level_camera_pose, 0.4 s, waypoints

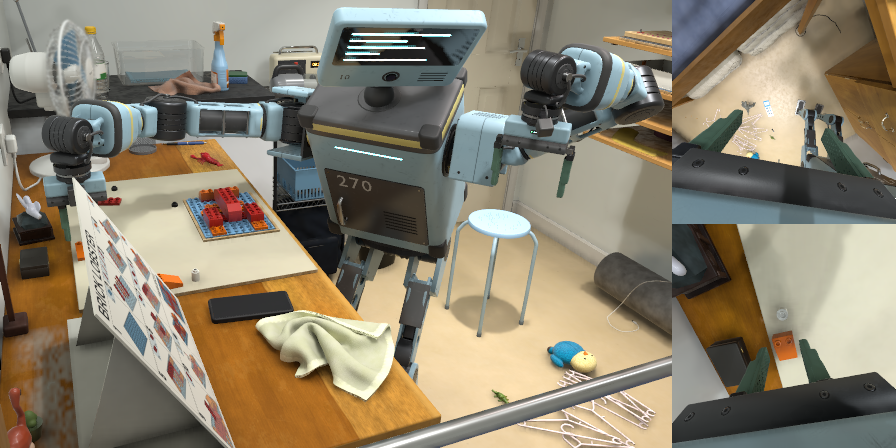R -496 589 1170, 0 100 0, 91 0 42, 42. L 378 418 1108, 0 100 0, -91 0 41, 110. Base. Camera 645, 2 42 91, 100 -5 0
R376647543500600500591500542042 L595604527500600500409500541110 B500500500

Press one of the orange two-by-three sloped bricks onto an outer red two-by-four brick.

R376649542500600500591500542042
